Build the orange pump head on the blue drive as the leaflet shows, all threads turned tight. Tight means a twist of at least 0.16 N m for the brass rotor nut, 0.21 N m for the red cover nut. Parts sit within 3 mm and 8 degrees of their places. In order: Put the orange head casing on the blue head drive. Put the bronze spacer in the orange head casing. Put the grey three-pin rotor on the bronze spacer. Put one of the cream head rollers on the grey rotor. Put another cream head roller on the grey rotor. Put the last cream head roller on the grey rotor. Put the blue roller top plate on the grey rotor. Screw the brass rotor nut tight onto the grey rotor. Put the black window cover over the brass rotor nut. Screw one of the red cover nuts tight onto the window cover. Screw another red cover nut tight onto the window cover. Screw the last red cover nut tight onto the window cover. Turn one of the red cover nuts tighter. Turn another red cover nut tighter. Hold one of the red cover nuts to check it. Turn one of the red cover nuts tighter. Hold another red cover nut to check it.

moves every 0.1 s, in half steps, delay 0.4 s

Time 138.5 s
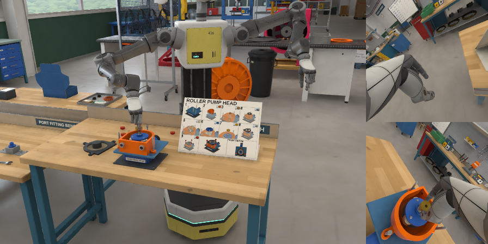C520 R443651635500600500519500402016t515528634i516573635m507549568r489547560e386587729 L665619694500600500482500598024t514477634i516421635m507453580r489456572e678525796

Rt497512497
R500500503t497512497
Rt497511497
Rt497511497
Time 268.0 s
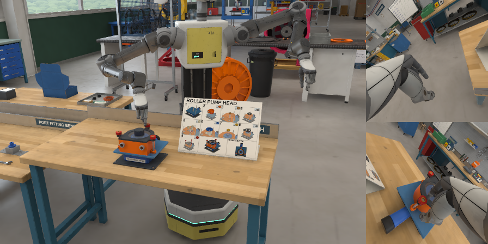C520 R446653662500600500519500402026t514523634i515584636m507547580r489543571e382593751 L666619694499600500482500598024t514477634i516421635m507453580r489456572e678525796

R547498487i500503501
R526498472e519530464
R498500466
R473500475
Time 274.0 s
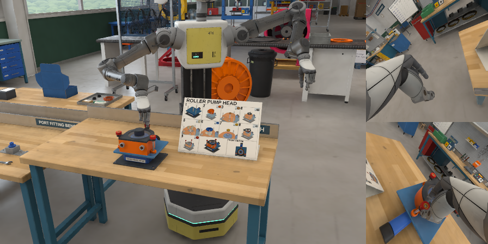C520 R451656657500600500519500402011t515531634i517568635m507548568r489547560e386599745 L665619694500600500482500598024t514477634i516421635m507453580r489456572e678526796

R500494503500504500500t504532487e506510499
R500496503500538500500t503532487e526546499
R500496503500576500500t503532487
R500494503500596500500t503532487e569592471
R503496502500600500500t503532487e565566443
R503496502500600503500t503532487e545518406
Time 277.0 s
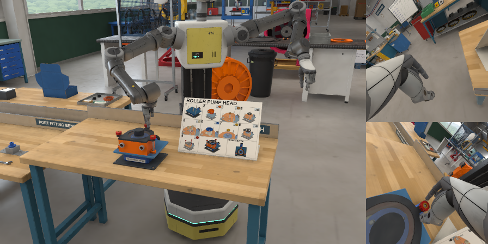C520 R451655657500600500476500597027t514521634i517581635m507547575r489545566e408574689 L666619694499600500482500598024t514477634i516421635m507453580r489456572e678525796

hold
R499500502
hold
hold
R498500503500462500500
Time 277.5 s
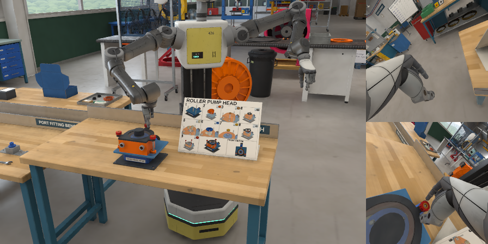C520 R451655657500600500476500597027t514521634i516581635m507547580r489544571e408574689 L665619694499600500482500598024t514477634i516421635m507453580r489456572e678525796

R498500503498422499500
R502496501500406500500
R502496501499404502500
R500496503499404502500
R499494502500412500500
R499480502500448500500
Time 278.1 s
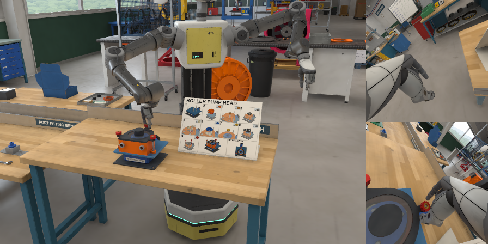C520 R451656657501600500449500586027t514521634i516581635m507547580r489544571e410573688 L665619694500600500482500598024t514477634i516421635m507453580r489456572e678525796

R496466502499482502500
R491460498500486500500
R486462492500478500500t500501500i500499500
R480472487500470500500t500503500i500497500
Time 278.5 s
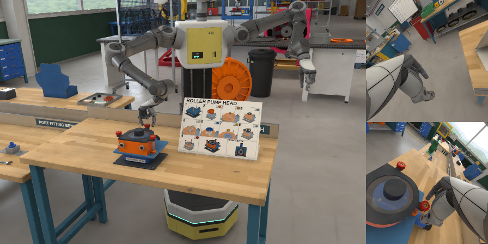C520 R451655657500600500405500532027t514521634i516581635m507547580r489544571e410567686 L666619694499600500482500598024t514477634i516421635m507453580r489456572e678525796

R473482483500466500500t501508499i501492499m500500498r500500498
R469488482500464500500t500500501i500499500m499500500r500499500
R467492481500464500500i500503500r500500501
R467494478500464500500r500500501
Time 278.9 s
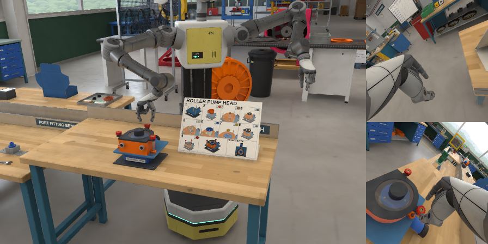C520 R450647656500600500401500516027t514521634i516580635m507547580r489544571e408561688 L666619694499600500482500598024t514477634i516421635m507453580r489456572e678525796

R468494479499464502500t500499500i499502500m500500501
R469494482497464500500
R467496481498464499500
R467498481498462499500
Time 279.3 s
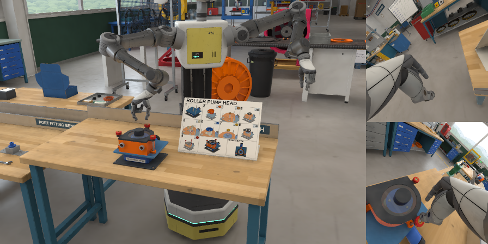C520 R443645652500600501401500489023t514523634i517578635m506547579r489543571e403555692 L665619694499600500482500598024t514477634i516421635m507453580r489456572e678525796

R467498481498462499500
R468500479500464500500
R468502479500464500500
R467502481498464499500
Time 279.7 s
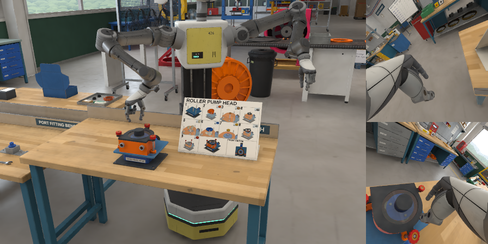C520 R436644647500600500408500462025t514522634i516580635m506547580r489543571e398550698 L665619694499600500482500598024t514477634i516421635m507453580r489456572e678525796

R469502482498464499500
R469504482498464499500
R470506480498464499500
R468508479498464499500
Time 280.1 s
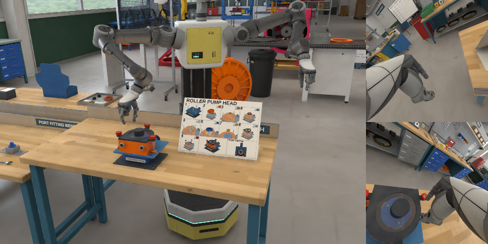C520 R429644642500600501423500437025t514522634i516580635m506547580r489543571e393546705 L665619694499600500482500598024t514477634i516421635m507453580r489456572e678525796

R472512481498464499500
R477522488498468499500e499500502
R483532492498474499500
R492536497498486499500
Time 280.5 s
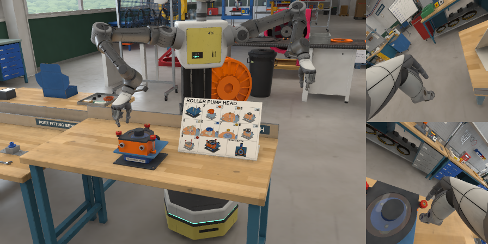C520 R423645637500600501443500418025t514522634i516580635m506547580r489543571e389544711 L665619694499600500482500598024t514477634i516421635m507453580r489456572e678525796

R497534500
R500520503
R500504503500500500500
hold
